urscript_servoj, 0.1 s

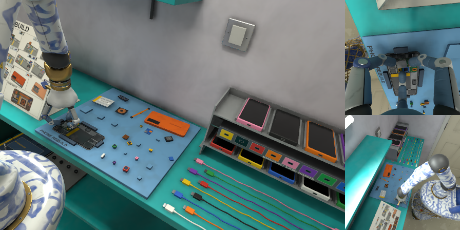R joints -15 29 13 124 -13 29 74, 396 169 825, 0 0 -100, 82 -58 0, 30, tips 0 -23 132, 20 11 132, -20 11 133. Torso joints 504. Base. Camera -34 -390 1375, 76 30 -57, 47 -87 17
servoj([-0.2687, 0.4988, 0.2288, 2.1600, -0.2294, 0.5014, 1.2847])
rq_move(202)
set_thumb([0.000, -0.023, 0.132])
set_index([0.020, 0.011, 0.132])
set_middle([-0.020, 0.011, 0.133])
set_torso([0.504])
set_base([0.000, 0.000, 0.0000])

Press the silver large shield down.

servoj([-0.2682, 0.4974, 0.2295, 2.1600, -0.2285, 0.5032, 1.2845])
rq_move(201)
set_thumb([0.000, -0.023, 0.133])
set_middle([-0.019, 0.011, 0.133])
